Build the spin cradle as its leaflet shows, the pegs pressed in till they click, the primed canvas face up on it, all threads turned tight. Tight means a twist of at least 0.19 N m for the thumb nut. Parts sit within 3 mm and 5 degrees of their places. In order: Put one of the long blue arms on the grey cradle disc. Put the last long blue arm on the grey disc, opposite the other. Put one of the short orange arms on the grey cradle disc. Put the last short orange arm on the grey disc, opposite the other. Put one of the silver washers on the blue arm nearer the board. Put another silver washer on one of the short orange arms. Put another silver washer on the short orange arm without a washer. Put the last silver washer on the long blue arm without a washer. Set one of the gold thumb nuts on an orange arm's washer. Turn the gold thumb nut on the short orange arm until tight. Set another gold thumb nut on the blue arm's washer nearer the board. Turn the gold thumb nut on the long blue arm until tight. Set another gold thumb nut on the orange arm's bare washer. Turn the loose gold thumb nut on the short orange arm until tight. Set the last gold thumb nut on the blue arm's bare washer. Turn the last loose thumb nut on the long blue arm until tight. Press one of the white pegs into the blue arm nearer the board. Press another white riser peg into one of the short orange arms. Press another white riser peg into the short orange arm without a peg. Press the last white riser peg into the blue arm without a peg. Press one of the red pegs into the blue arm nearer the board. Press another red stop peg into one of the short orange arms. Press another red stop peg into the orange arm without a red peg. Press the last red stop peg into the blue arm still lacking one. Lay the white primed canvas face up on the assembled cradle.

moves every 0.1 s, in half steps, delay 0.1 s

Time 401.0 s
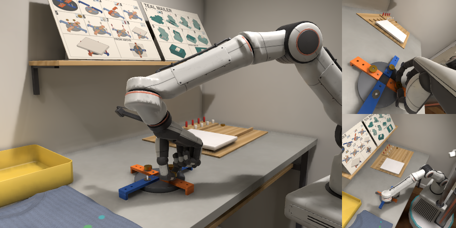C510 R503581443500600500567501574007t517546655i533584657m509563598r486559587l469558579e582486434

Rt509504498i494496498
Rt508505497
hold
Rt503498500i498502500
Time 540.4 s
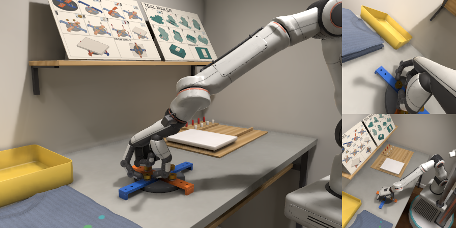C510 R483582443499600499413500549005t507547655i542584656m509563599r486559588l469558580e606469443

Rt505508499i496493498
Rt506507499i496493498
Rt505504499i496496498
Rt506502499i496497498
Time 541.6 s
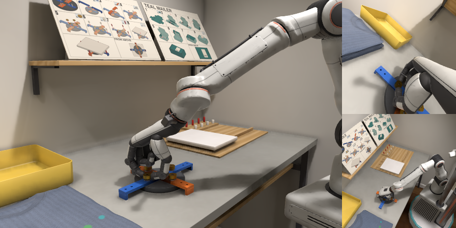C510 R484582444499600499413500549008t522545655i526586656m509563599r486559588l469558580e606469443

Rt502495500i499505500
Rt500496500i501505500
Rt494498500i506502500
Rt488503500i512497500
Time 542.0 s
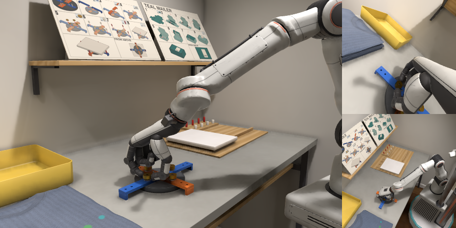C510 R483582443499600499413500549015t522541655i528591656m509563599r486559588l469558580e606469443

Rt485506500i514494500
Rt489508500i509493500
Rt496507500i502494500
Rt503507499i497493499
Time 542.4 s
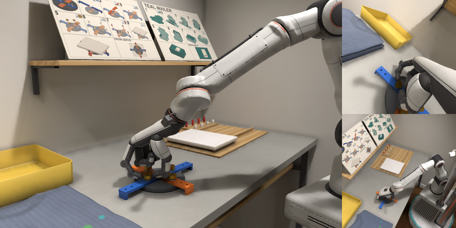C510 R483582443499600499413500549004t507548655i542584656m509563599r486559588l469558580e606469443

Rt505507499i495493498
Rt506504499
hold
Rt506502499i495496498
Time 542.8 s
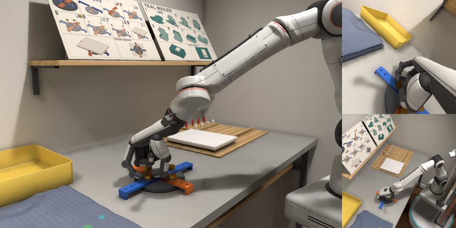C510 R483582443499600499413500549000t510551655i539581657m509563599r486559588l469558580e606469443

Rt507502498i494497497
Rt509501498i493498497
Rt510502498i493497497
Rt510503498i494496497
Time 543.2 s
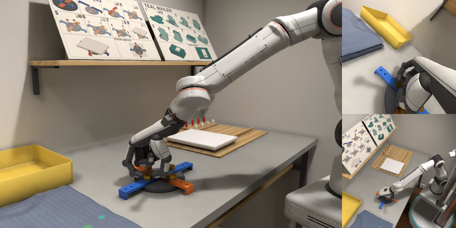C510 R483582444499600499413500549006t516547655i531585657m509563599r486559588l469558580e606469443

R502498499t509504498i495496498
Rt508505498i497495498
Rt504499500i498501500
Rt502496500i499504500
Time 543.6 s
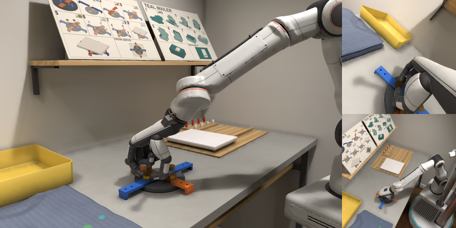C510 R483582444499600499413500549009t523545655i525586657m509563599r486559588l469558580e606469443

Rt501495499i500505499
Rt496497499i504503499
Rt490501500i510499500
Rt485505500i514495500
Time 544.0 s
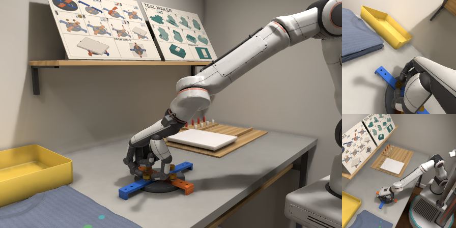C510 R483582443499600499413500549015t521541654i528591656m509563599r486559588l469558580e606469443

Rt487507500i512493500
Rt493507500i505494500
Rt501507499i499493499
Rt505508499i495492498
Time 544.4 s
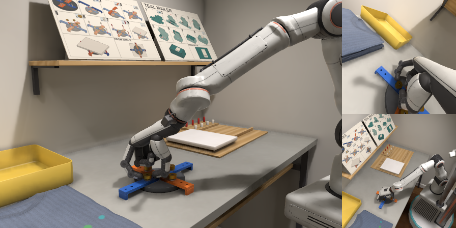C510 R483582443499600499413500549003t507549655i541583656m509563599r486559588l469558580e606469443

Rt506506499
Rt505503499i496496498
Rt506502499i496497498
Rt507502499i495497498
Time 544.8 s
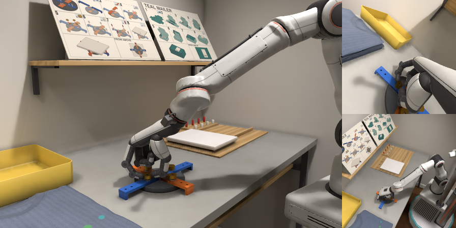C510 R483582443499600499413500549000t511551655i538581656m509563599r486559588l469558580e606469443

Rt508502499i494498498
Rt508502498i493498497
Rt509502498i493497498
Rt509503498i494496498
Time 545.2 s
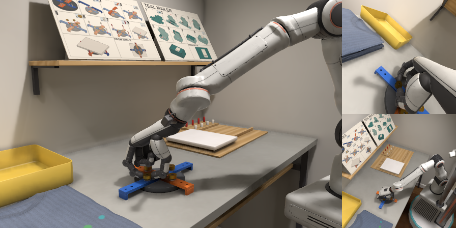C510 R483582443499600499413500549006t516547655i531585657m509563599r486559588l469558580e606469443

Rt508504498i496496498
Rt504499500i497501500
Rt503497500i499503500
Rt502495500i500505500
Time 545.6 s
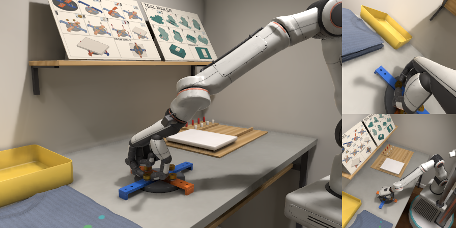C510 R483582443499600499413500549010t523544655i525587657m509563599r486559588l469558580e606469443

Rt499497499i502504499
Rt492499500i507501500
Rt486504500i512497500
Rt485507500i513493500
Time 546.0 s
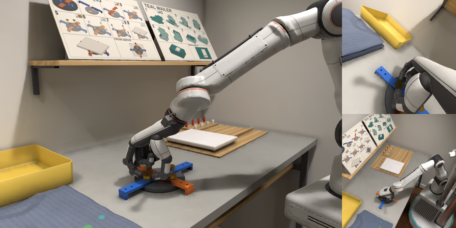C510 R483582443499600499413500549013t516542655i533590657m509563599r486559588l469558580e606469443

Rt490507500i508493500
Rt498507499i502493499
Rt504507499i497493498
Rt506507499i495493498
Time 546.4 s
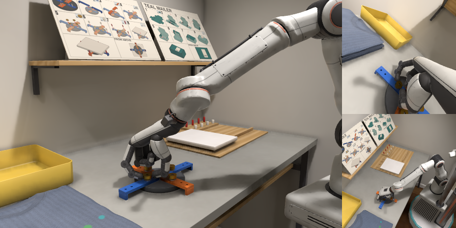C510 R483582443499600499413500549001t507550654i541581656m509563599r486559588l469558580e606469443

Rt505504500i496495499
Rt505502499i496497498
Rt506502499i495497498
Rt508501498i495498497
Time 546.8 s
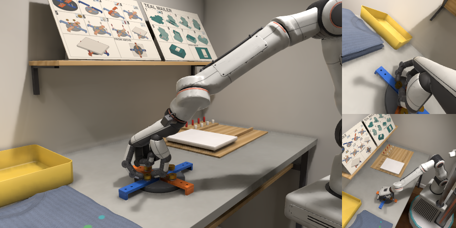C510 R483582443499600499413500549000t510551655i538581657m509563599r486559588l469558580e606469443

Rt509501498i494498497
Rt510502498i494498498
Rt510503498i494497498
Rt509504498i495496498
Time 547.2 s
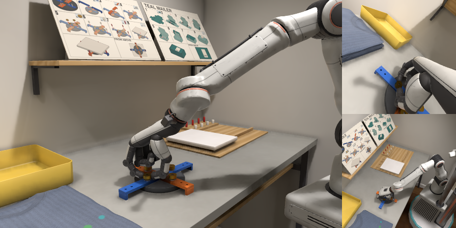C510 R483582443499600499413500549007t519546655i530585657m509563599r486559588l469558580e606469443

Ri496496498
Rt503499500i497502500
Rt502496500i499505500
Rt501496500i501505500
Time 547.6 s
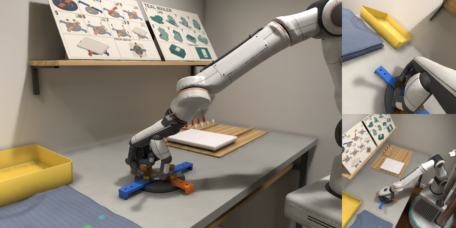C510 R483582443499600499413500549011t523543655i525588656m509563599r486559588l469558580e606469443

Rt495498500i505503500
Rt489502500i511498500
Rt485506500i514494500
Rt488507500i511493500
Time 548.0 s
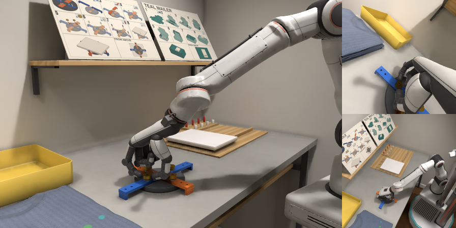C510 R483582443499600499413500549013t515542655i534589657m509563599r486559588l469558580e606469443

Rt495507499i504494499
Rt502507499i498493499
Rt505508498i495493498
Rt506505499
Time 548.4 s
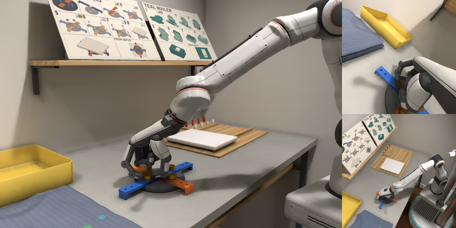C510 R483582443499600499413500549000t509552654i540580656m509563599r486559588l469558580e606469443

Rt505503499i496496498
Rt506502499i496497498
Rt507502499i495497498
Rt508502498i494498497
